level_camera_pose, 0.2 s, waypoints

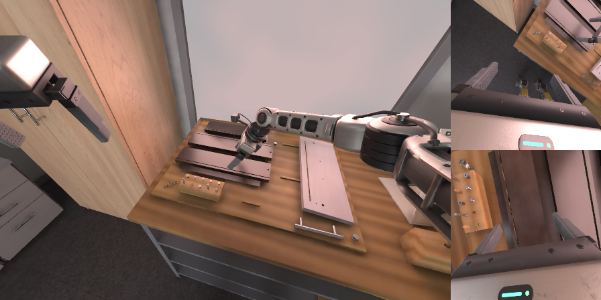R 37 456 484, -46 88 13, 28 0 96, 105. L -239 147 199, -3 95 30, 99 0 11, 110. Base. Camera 540, 0 66 75, 100 0 0
R509614371454588513528500596105 L440537300497595530599500511110 B500500500

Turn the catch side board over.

R509620371454588514529500596105
